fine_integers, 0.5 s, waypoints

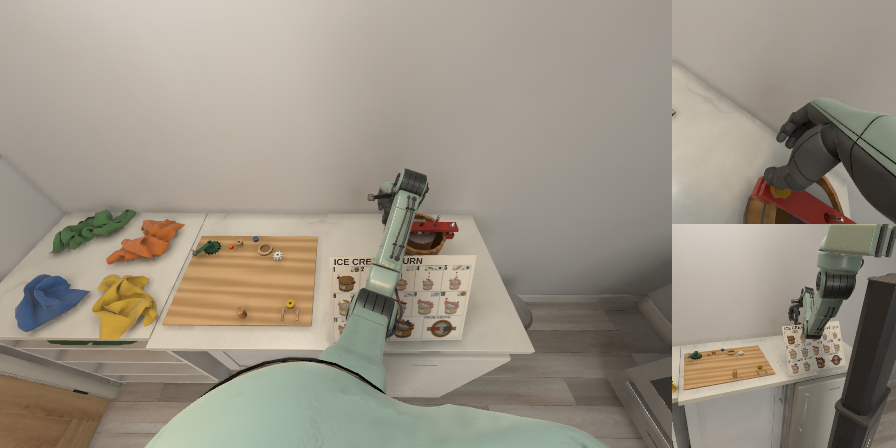R 607 -469 206, 0 0 -100, 90 -43 0, 47, tips 25 19 149, 31 85 150, 9 86 150, -14 49 80. Base. Head -25 49. Camera 101 -32 872, 60 -28 -75, -43 -90 0
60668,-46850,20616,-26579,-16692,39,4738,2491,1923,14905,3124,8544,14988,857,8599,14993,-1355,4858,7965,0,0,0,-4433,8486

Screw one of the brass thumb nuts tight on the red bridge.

58154,-49595,20632,-26626,-16733,16,3929,1605,2692,14793,3122,8550,14986,854,8563,14997,-1352,4855,7903,13,0,-7,-4420,8486
